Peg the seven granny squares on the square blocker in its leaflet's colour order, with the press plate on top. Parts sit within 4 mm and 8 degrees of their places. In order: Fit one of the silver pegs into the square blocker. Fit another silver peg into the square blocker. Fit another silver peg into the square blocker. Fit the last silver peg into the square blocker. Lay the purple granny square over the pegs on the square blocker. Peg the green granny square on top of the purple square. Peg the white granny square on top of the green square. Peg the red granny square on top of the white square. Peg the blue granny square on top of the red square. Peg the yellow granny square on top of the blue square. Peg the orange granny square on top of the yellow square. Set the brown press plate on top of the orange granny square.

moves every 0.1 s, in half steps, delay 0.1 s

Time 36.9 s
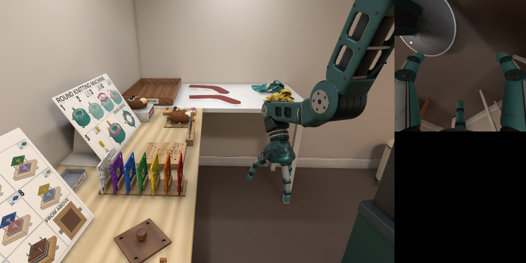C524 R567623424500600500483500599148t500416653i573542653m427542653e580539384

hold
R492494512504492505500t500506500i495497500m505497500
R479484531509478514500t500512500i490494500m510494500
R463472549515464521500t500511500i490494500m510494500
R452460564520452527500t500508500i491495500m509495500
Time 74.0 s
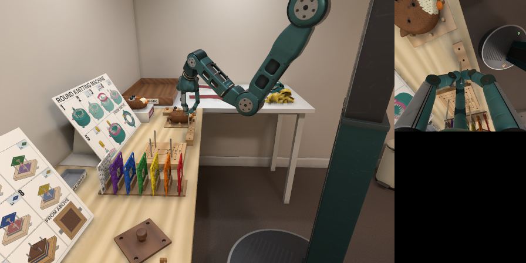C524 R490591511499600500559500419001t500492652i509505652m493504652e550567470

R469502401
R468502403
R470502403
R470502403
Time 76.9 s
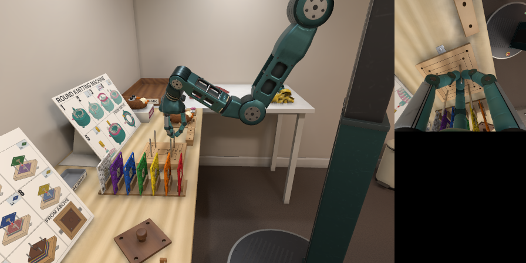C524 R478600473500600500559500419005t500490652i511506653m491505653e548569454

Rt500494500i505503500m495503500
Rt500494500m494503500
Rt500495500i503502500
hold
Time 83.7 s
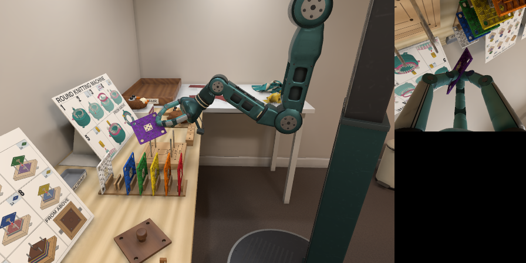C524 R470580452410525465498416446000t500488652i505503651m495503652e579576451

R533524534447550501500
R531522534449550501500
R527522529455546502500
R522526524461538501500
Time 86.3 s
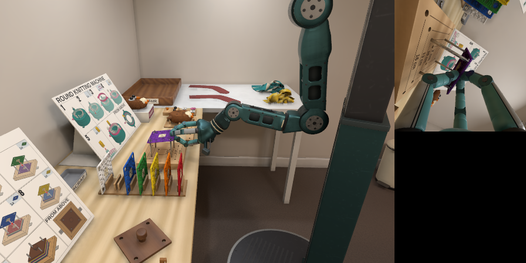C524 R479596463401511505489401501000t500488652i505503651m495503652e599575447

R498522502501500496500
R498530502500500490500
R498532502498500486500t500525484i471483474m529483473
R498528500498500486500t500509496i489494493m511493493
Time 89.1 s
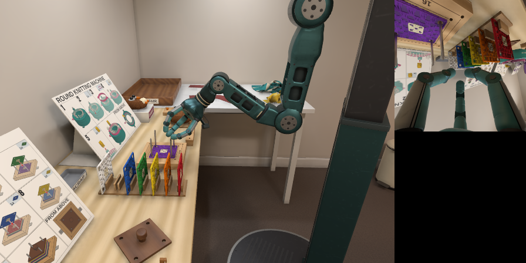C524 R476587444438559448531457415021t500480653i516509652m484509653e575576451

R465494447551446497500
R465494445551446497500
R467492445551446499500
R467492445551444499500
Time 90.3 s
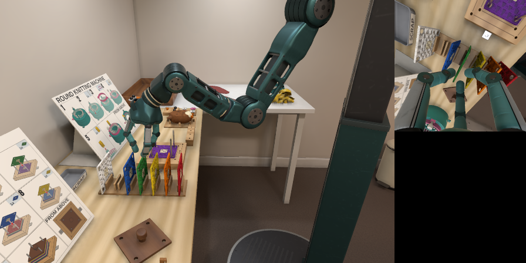C524 R460587415483598497598517490021t500480653i516509652m484509653e542565436

hold
R502502502500500500500
hold
R500500500
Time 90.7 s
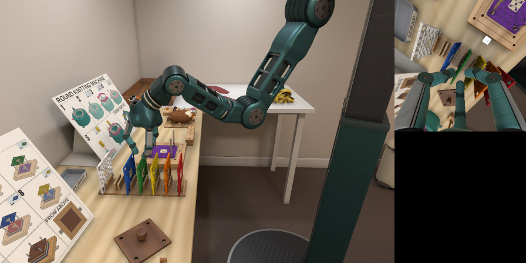C524 R460588416483599500598517496021t500480653i516509652m484509653e542564435

R500500500
R500510500
R500522500500502502500
R498530500
R498534500t500504500i498499500m503498500
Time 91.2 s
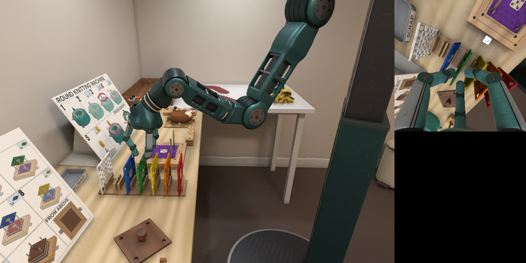C524 R460591416483598500598517495021t500480653i516509652m484509653e543565436

R500528500t500506500i496498500m505497500
R502518500t500506500
R500508500t500506500i496498500m505497500
Rt500506500i496498500m505497500
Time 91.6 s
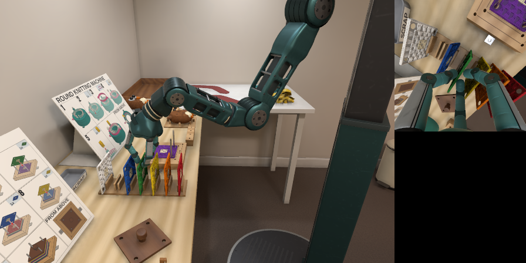C524 R460596415482598500598518495013t500486653i513508652m488507653e545566436

Rt500501499i496498500m505497499
Ri495497500m506496499
Ri495497500m507496499
Ri494497499
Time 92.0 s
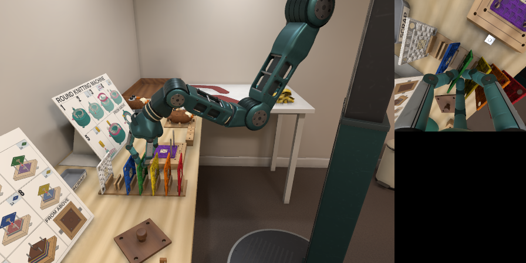C524 R459597415482598500598518495007t500486653i510506653m491505654e545566436

Rt500508496i492495495m509495494
Rt500521489i477487482m524486481
R500498500t500532479i466480467m535480465
R500484500t500534476i464479462m538478460
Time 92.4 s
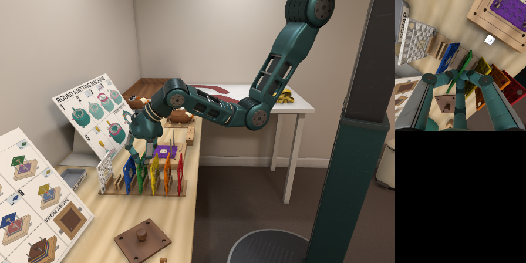C524 R460597415482598500598518495001t500487653i506503652m494503653e545566436

R498462500
R498434500
R498410500t500534476i465480463
R498398500
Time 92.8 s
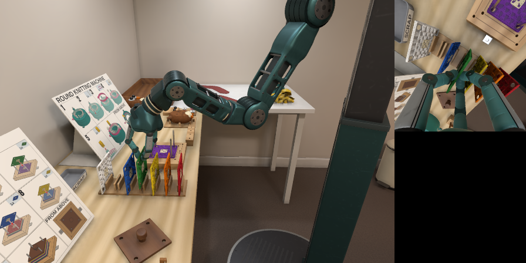C524 R460587415482598500598518495000t500488652i505503651m495503652e541564435

R500400502498502500500
R505422515482518501500
R511452530465534500500
R515478541453544500500
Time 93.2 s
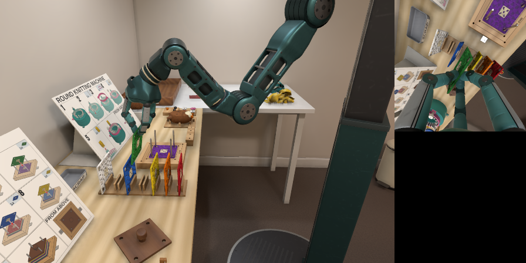C524 R460568417481598493597518485000t500488652i505503651m495503652e534560435

R517490544449548501500
R517496544449550501500
R517500542449550501500
R517504540449550501500
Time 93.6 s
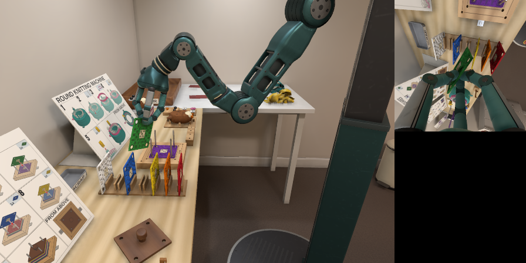C524 R464566426472590465584506447000t500488652i505503651m495503652e540564444

R517508540449550501500
R517512542449550503500
R519516540449550503500
R520520538447548501500
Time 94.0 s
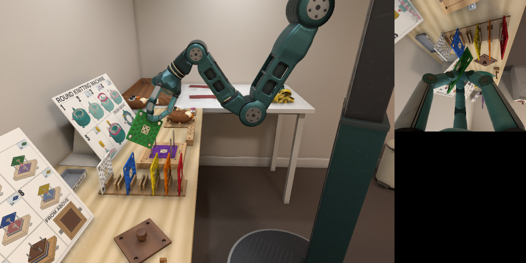C524 R467567434454571448559481422000t500488652i505503651m495503652e552571451

R518522538447548501500
R518526538449550501500
R518530538449550501500
R518532538449550501500
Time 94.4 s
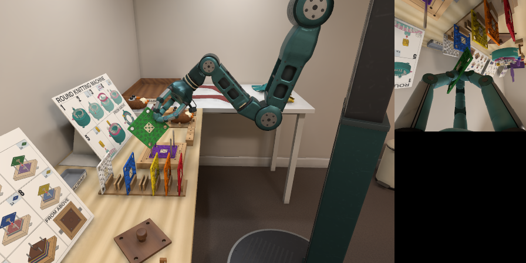C524 R470572442433549445530449419000t500488652i505503651m495503652e569575453

R518532538449550503500
R518534536449550503500
R518534536449550501500
R516532535447550501500
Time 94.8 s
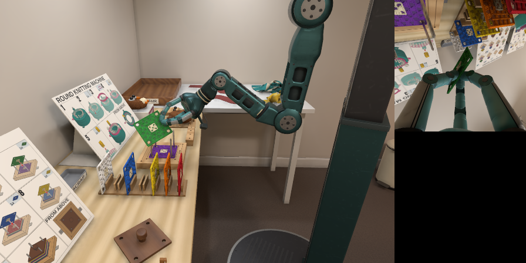C524 R474578450414529459504422438000t500488652i505503651m495503652e584576450

R516530535447552501500
R516526533449550501500
R516522533449550503500
R515522531455544502500
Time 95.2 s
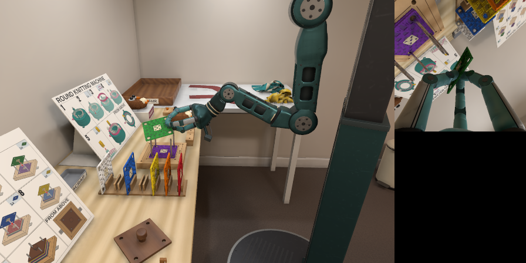C524 R477584458403517482489405470000t500488652i505503651m495503652e592576448

R512526526461536501500
R505526515478522500500
R501522504492508501500
R500516500
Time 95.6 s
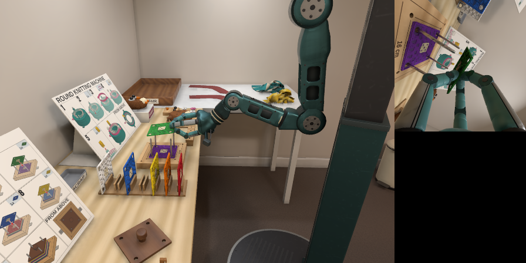C524 R479589464401514504486401500000t500488652i505503651m495503652e597575447

R500510500
hold
hold
hold
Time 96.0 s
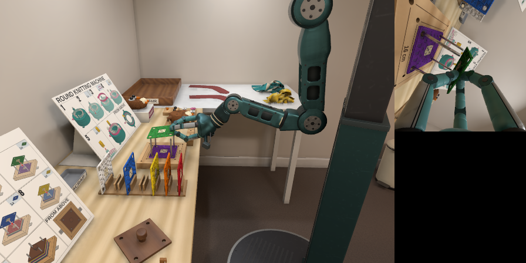C524 R479591464401513504487401501000t500488652i505503651m495503652e597575447

R502504498500502502500
R504508499499502504500
R504512499499502504500
R500512500
R498510500
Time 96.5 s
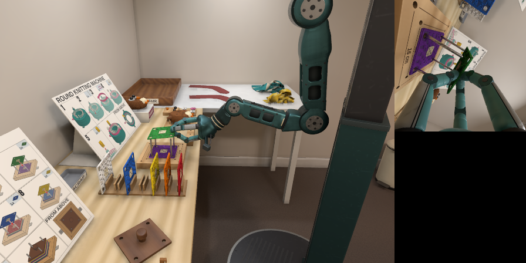C524 R479593464401511505489401501000t500488652i505503651m495503652e599575447

R496506501
R496508501
R498510500
R500508500
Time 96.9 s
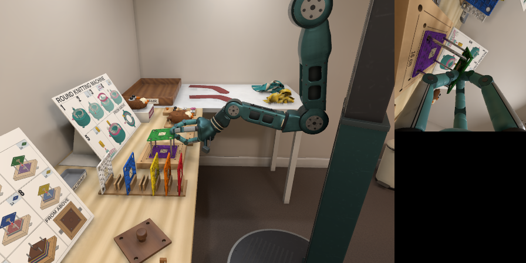C524 R479595464401511505489401501000t500488652i505503651m495503652e599575447

R502506500
hold
hold
hold
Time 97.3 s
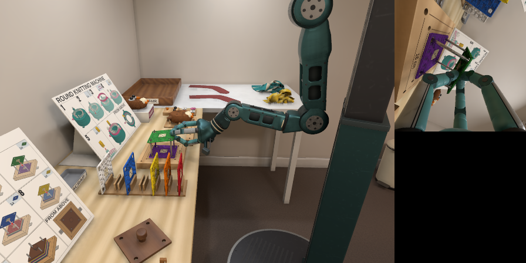C524 R479596464401511505489401501000t500488652i505503651m495503652e599575447

R500510500501500496500
R498522500501500494500
R498530500500500490500
R498534500500500486500t500526484i472484475m530483473
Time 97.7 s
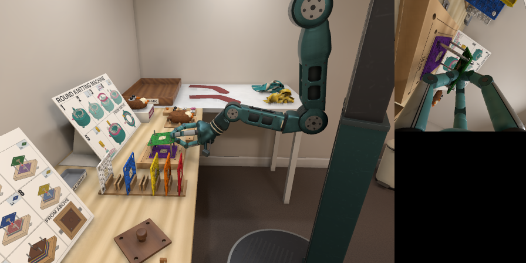C524 R479600464401515505485401501000t500488652i505503651m495503652e598575447

R498528502501500484500t500509496i489494493m511493493
R498518502498500486500t500499500i501500500m499500500
R498508500t500499500
Rt500499499i501501499m499501499
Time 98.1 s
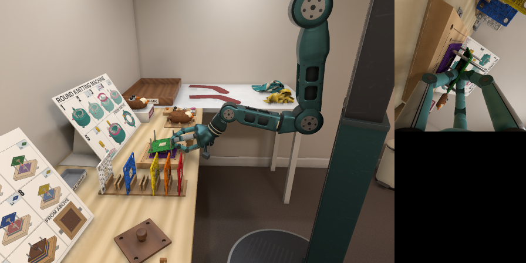C524 R478605464403524505476403502004t500485653i507504652m493504653e595575448

Rt500499499i501501499m499501499
Rt500499499
R500500500i501501500
hold
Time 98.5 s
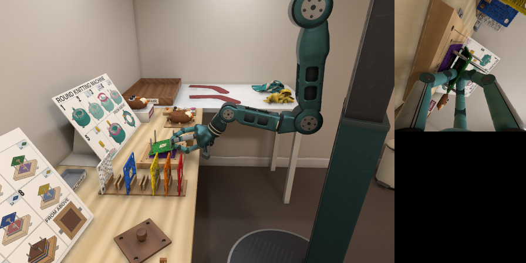C524 R478605464403525505476403502007t500484652i508505651m492505652e595575448

R502500500
R514502498
R527502499
R535500500
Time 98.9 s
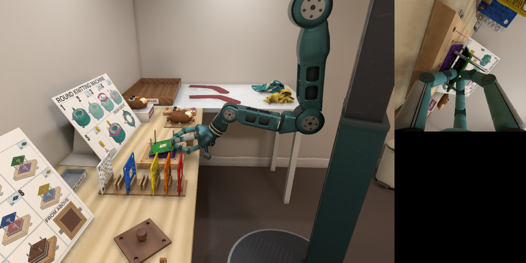C524 R481605463403525505475403501007t500483652i509505651m492505652e597575447

R533498500502498500500t500497500i504502500m495503500
R522482500514486498500t500496501i507504501m492505501
R510462502527472499500t500498500i507504501
R500446500537458498500
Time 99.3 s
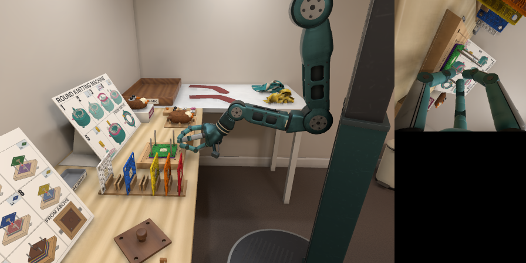C524 R486601463403525498475404489019t500480652i514508652m485508652e601574445

R495440495547450498500m498501500
R484446487551446499500
R471456479551444497500t500500501
R457470468551446497500
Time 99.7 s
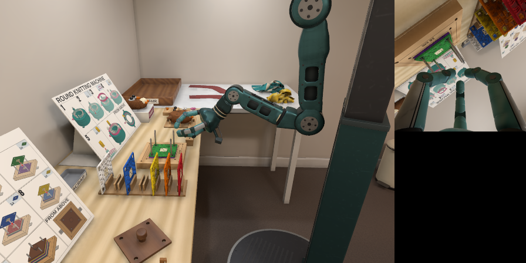C524 R483590460410533471486416448021t500481652i516509652m484509652e592576447

R444484460551446499500
R437492452551444499500
R436492450551444497500
R434492450551446497500
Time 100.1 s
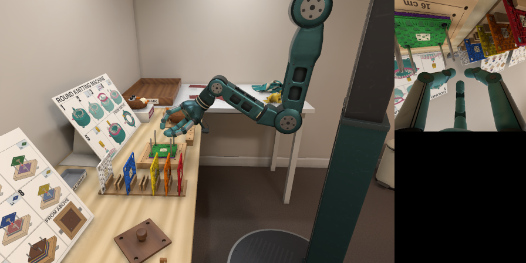C524 R472588451425547454509438422021t500481653i516509652m484509652e579576451

R434494450549446498500
R434494448549446498500
R434494448551446497500
R432494447551446497500
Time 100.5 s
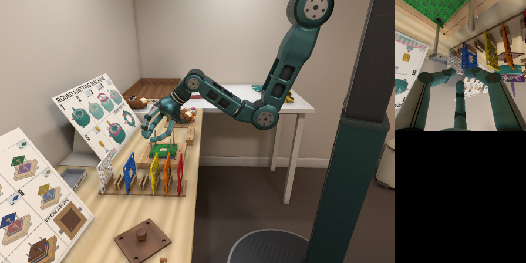C524 R457587439450570449547473416021t500481653i516509652m484509652e554571451

R432492445551444499500
R434492446551446499500
R434494446551446499500
R434494446551446499500
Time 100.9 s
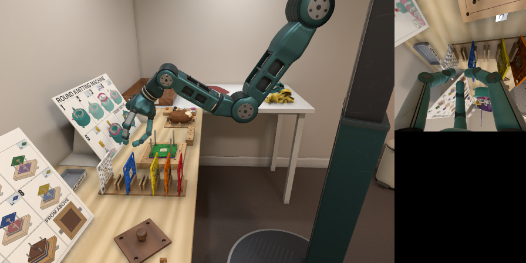C524 R443586427470588463578501437021t500481653i516509652m484509652e534561445

R436496448549446498500
R444500451551444499500
R456506460549446500500
R474512477540456501500
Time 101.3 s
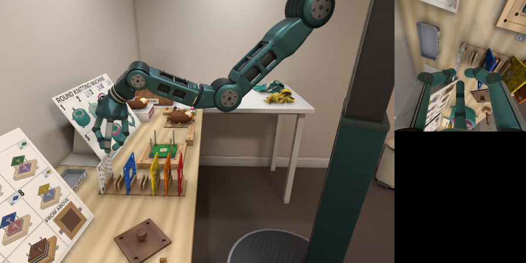C524 R431587417482598489596515478021t500481653i516509652m484509652e521548435

R491516492533466500500
R500512500518480499500
hold
hold
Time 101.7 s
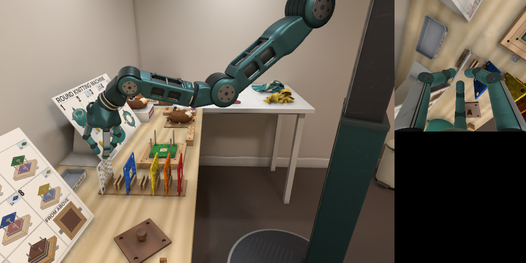C524 R430589417483599501599517496021t500481653i516509652m484509652e519546433

hold
R500512498498500502500
R501522496
R500530498
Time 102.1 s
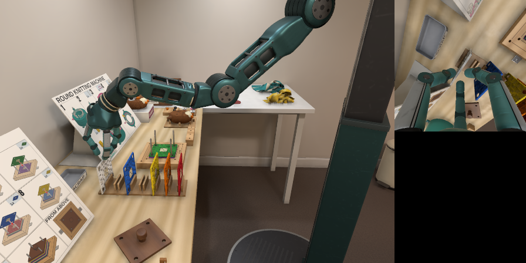C524 R430591416483599500598517496021t500481653i516509652m484509652e520546433

R500532500500502502500t500504500i498499501m502499500
R500526500t500506500i497498501m504497500
R500518500500500500500t500506500i496498500
Rt500506500i495497500m505497500
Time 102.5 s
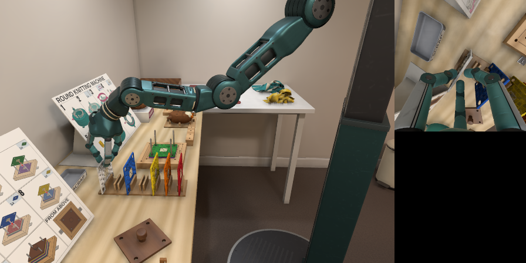C524 R430596416482598500598518495015t500485653i514508653m486508653e521547433

Rt500506500i495497500m505497500
Rt500501500i495497500m505497500
Rt500500499i493496499m506496499
Ri493496498m507496498
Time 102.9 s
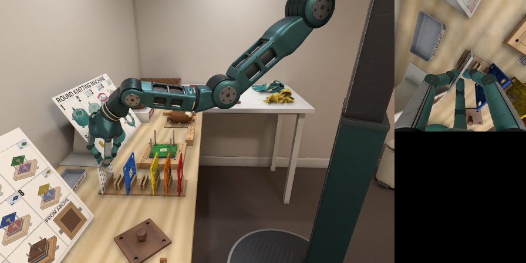C524 R430597416482598500598518495009t500487654i511506654m489506654e521547433

Rt500510495i490494494m509495494
Rt500523488i476486482m523486482
R500500500t500534478i465480466m534480467
R500496500t500537474i463479461m537479462
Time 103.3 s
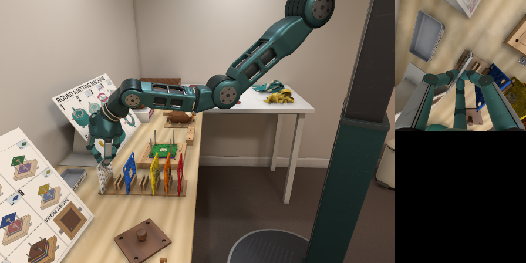C524 R430597416483598500598517495002t500487653i506504652m494504652e521547433

R498482500
R496464499
R498436500i465480463
R498410502
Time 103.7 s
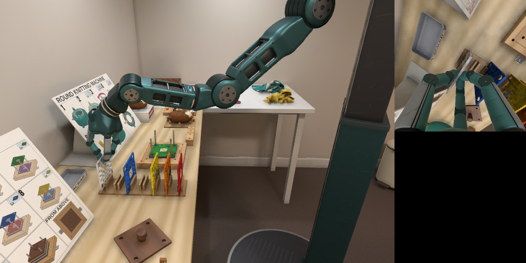C524 R430590416483599500598517495000t500488653i505503651m495503651e520546433

R498396500m535480464
R502398502498502502500
R516422515482516501500
R527450529465534500500
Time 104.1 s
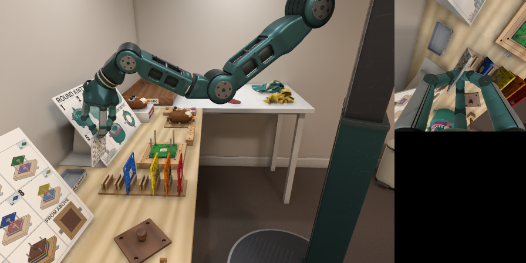C524 R430571417481598498598519493000t500488653i505503651m495503651e517543432

R536478539453544500500
R539490543449548501500
R541498544447550501500
R541502542447550501500
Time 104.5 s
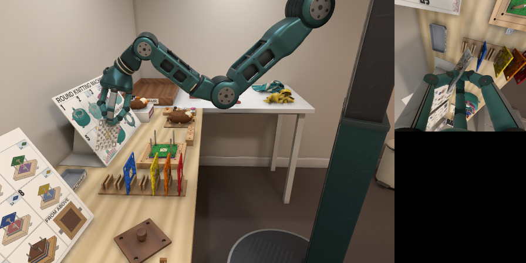C524 R439566425473591468587509452000t500488653i505503651m495503651e524552442

R542506540447550499500
R542508540447550499500
R542512540449550501500
R542516540449548501500
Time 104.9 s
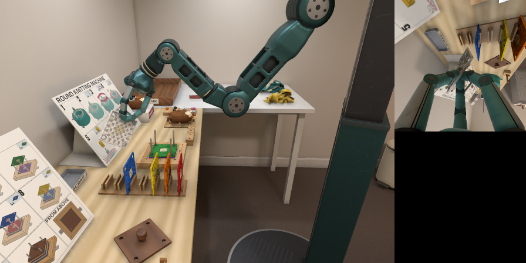C524 R446567432459576450566488426000t500488653i505503651m495503651e532560449

R542520538447548501500
R542524538447550501500
R542528536449550501500
R540530536449550501500
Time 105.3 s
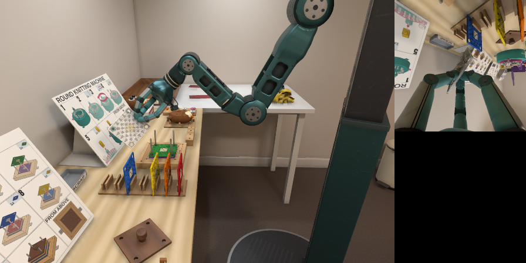C524 R455571441438554444537457417000t500488653i505503651m495503651e549569453

R540530536447548503500
R542532538447548503500
R542534536449550501500
R541534534449550501500
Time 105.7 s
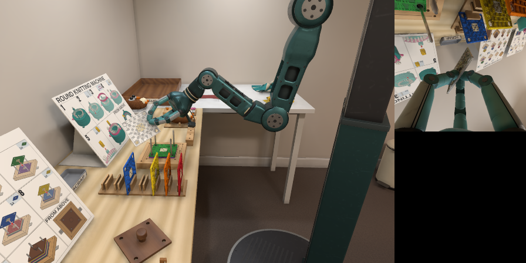C524 R464578450415530456507424435000t500488653i505503651m495503651e573576452

R541532534447550501500
R539530533447550501500
R538526535449550501500
R539524533449550503500
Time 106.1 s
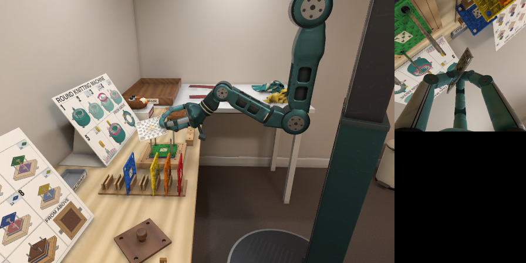C524 R473584458403517482489405470000t500488653i505503651m495503651e588576449

R535524531453544502500
R530526526461536501500
R518526515478522500500
R506524503492508501500
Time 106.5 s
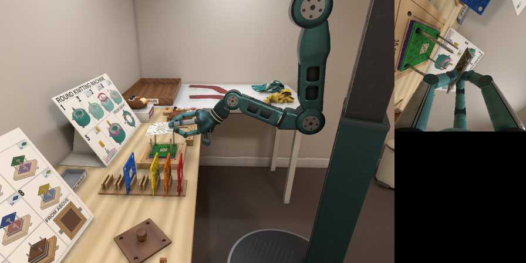C524 R479588463401514503486401499000t500488653i505503651m495503651e596575447

R500516500
R498508500
R500504500
hold
